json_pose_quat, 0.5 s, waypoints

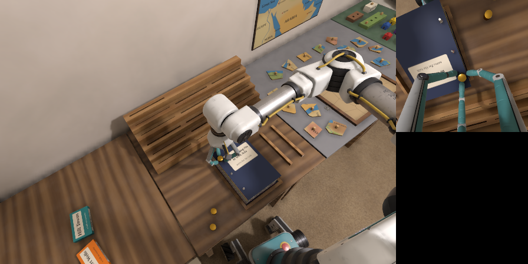R 454 107 837, 0 0 -100, 65 76 0, 28, tips 0 -21 200, 18 10 199, -18 10 200. Base. Camera 125 276 1607, 52 -15 -84, -41 -91 -9
{"arm": {"position": [0.454, 0.107, 0.837], "rotation": [0.000, 0.345, 0.938, 0.000], "gripper": 0.028, "thumb": [0.000, -0.021, 0.200], "index": [0.018, 0.010, 0.199], "middle": [-0.018, 0.010, 0.200]}, "base": [0.000, 0.000, 0.000]}

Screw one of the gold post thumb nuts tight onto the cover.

{"arm": {"position": [0.454, 0.107, 0.836], "rotation": [0.000, -0.298, 0.955, 0.001], "gripper": 0.027}}
